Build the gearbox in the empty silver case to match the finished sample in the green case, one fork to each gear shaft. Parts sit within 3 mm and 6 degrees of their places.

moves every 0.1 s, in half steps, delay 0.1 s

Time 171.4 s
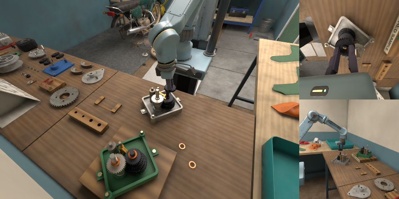C546 R516600359517598494467499406022e551514422

R498508502
hold
R500500500
hold
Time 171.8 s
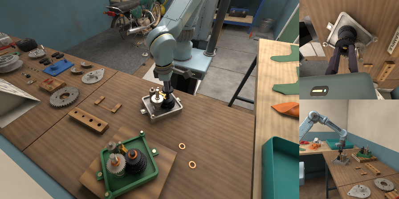C546 R515603360516598494467500406022e551515420

R502502500
R500506500
R500510500
R500510500
R500510500
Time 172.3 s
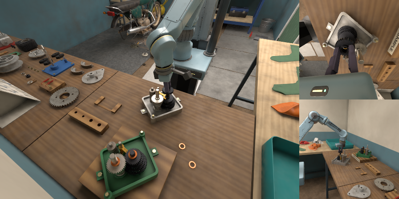C546 R515605360516598494467500406022e551516420

R500508500
R500504500
hold
hold
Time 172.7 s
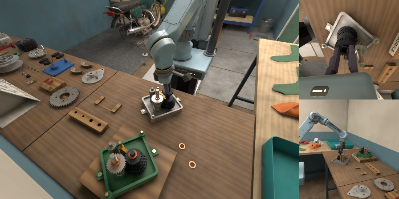C546 R515607360516598494467500406022e551516419

R502520500
R502538500
R500532500
R500516502
